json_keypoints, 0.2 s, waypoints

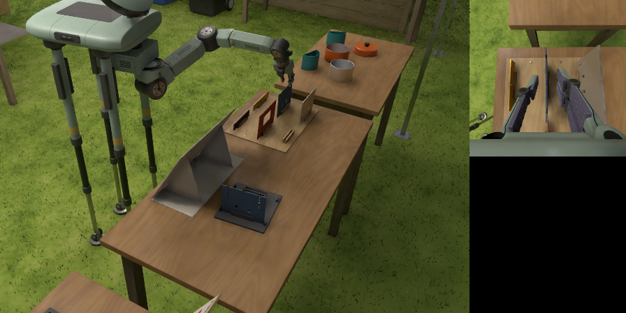R 774 363 176, 10 50 -86, 98 -19 1, 34. Base. Camera 1127 -1596 1183, -24 76 -60, 95 32 3
{"arm": {"points": [762.2, 302.5, 278.9, 747.9, 367.9, 175.7, 801.0, 357.7, 176.1]}, "base": [0.0, 0.0, 0.000]}

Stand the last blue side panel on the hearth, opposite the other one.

{"arm": {"points": [761.2, 307.1, 271.5, 745.3, 373.0, 168.9, 798.5, 363.7, 168.9]}, "base": [0.1, 0.0, 0.000]}
